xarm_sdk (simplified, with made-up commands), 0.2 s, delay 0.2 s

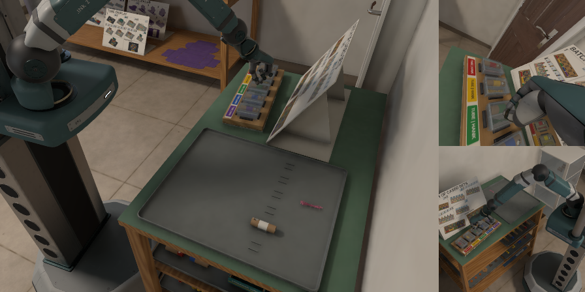R 516 461 72, 0 0 -100, 72 69 0, 0, tips 16 39 122, 17 53 123, 6 44 71. Base. Camera 712 -540 694, -24 69 -68, 95 33 0
arm.set_servo_cartesian([516.2, 460.6, 71.5, -180.0, 0.1, 134.0])
arm.set_gripper_position(0)
arm.move_thumb(16.0, 39.5, 122.1)
arm.move_index(17.0, 53.4, 122.7)
arm.move_middle(6.5, 43.6, 71.4)
base.move(0.0, 0.0, 0.0)

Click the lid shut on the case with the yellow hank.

arm.set_servo_cartesian([516.3, 515.0, 81.6, -179.9, 0.1, 137.1])
arm.set_gripper_position(36)
arm.move_thumb(14.8, 32.9, 124.6)
arm.move_index(15.7, 60.6, 125.2)
arm.move_middle(6.5, 43.6, 73.7)
